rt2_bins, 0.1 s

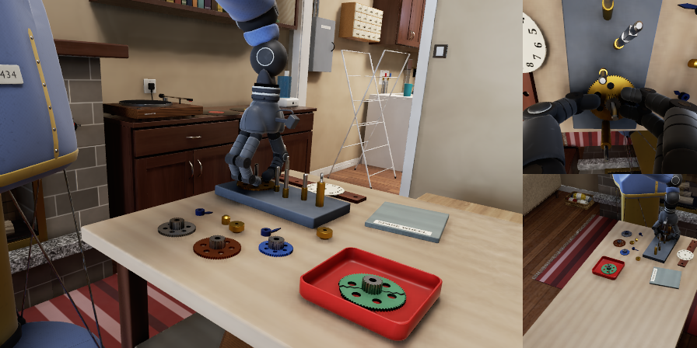R 707 3 38, -3 -4 -100, -54 -84 5, 29, tips 0 -26 158, 15 25 160, -15 26 160. Camera 845 -823 278, -15 95 -26, 98 17 4

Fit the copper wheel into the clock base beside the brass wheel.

0 128 128 129 128 128 128 208 128 128 128 128 128 128 128 128 128
